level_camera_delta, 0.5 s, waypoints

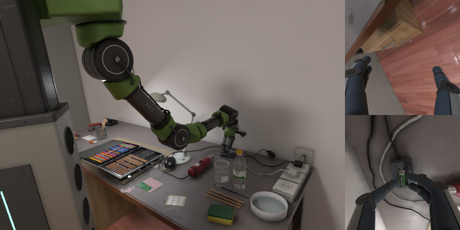R 258 533 1098, -12 99 10, -62 1 -79, 24, tips 0 -21 145, 12 20 146, -12 20 146. L -812 562 1144, -11 88 47, 20 48 -86, 126, tips 0 75 145, 12 -74 147, -12 -74 147. Camera 1252, -3 28 96, 100 9 0

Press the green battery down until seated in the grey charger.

R498511502505503506486t500506499i500496500m500496500 L500500500500500500500
